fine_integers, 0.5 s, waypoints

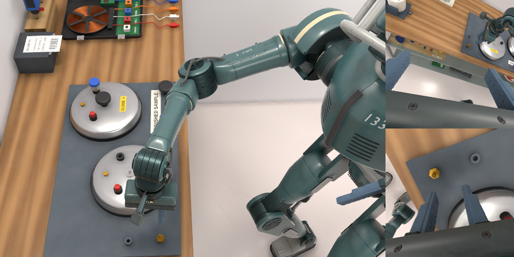R 576 -75 99, 8 2 -100, 88 -47 6, 36. L 346 261 434, 66 -34 -67, -32 -93 17, 110. Base. Camera 710 434 1123, -26 -55 -80, -90 43 0
57632,-7490,9853,26766,15998,1262,3562,34556,26110,43448,26181,-3317,10974,11000,0,0,0

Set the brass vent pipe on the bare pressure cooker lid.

56811,-4631,8671,25754,18203,-52,3562,34556,26106,43446,26169,-3321,10968,11000,-4,-11,0
